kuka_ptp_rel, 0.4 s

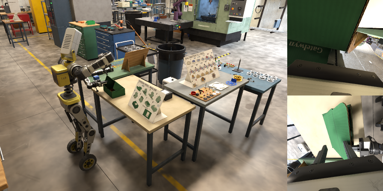R joints 116 19 -108 107 91 -75 3, 444 -36 272, 34 -4 -94, -93 10 -34, 52. L joints 50 29 -110 108 -47 -90 113, 454 73 118, 100 -7 -3, 7 100 -3, 2. Torso joints 463. Base. Camera -588 -1883 1120, 56 67 -48, 77 -64 0

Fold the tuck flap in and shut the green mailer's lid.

R: PTP_REL {A1 -2.81, A2 -1.58, A3 -3.59, A4 6.35, A5 -9.27, A6 2.29, A7 10.29}
L: PTP_REL {A1 0.00, A2 0.03, A3 0.01, A4 -0.04, A5 0.02, A6 0.07, A7 0.06}
L: GRIP(0.0)
